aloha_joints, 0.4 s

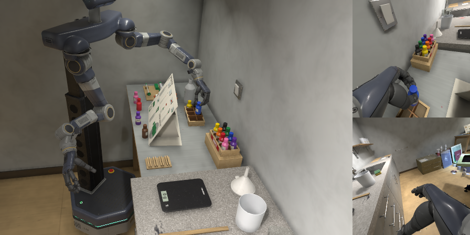R joints -14 18 98 101 29 -60 6, 358 -559 141, 76 7 -64, 9 -100 0, 96, tips 15 -12 123, 21 106 124, 4 106 125, -13 107 122, -28 104 102. L joints 61 79 -103 80 96 -38 14, 565 252 169, -10 -37 -92, -99 12 6, 16, tips 15 -31 124, 24 -62 125, 6 -62 125, -10 -42 56, -22 -41 51. Torso joints 726. Base. Camera 1037 -1272 1067, -32 78 -54, 91 41 6
[1.061, 1.383, -1.794, 1.389, 1.671, -0.667, 0.247, 0.17, 0.015, -0.031, 0.124, 0.024, -0.062, 0.125, 0.006, -0.062, 0.125, -0.010, -0.042, 0.056, -0.022, -0.041, 0.051, -0.243, 0.316, 1.706, 1.763, 0.506, -1.044, 0.099, 1.00, 0.015, -0.012, 0.123, 0.021, 0.106, 0.124, 0.004, 0.106, 0.125, -0.013, 0.107, 0.122, -0.028, 0.104, 0.102, 0.726, 0.000, 0.000, 0.000]

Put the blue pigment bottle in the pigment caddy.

[1.262, 1.181, -1.653, 1.252, 1.928, -0.770, -0.183, 0.02, 0.017, -0.046, 0.120, 0.022, -0.053, 0.123, 0.006, -0.055, 0.122, -0.010, -0.042, 0.056, -0.021, -0.041, 0.051, -0.242, 0.318, 1.704, 1.762, 0.505, -1.042, 0.099, 1.00, 0.015, -0.012, 0.123, 0.021, 0.106, 0.124, 0.004, 0.106, 0.125, -0.013, 0.107, 0.122, -0.028, 0.104, 0.102, 0.726, 0.000, 0.000, 0.000]
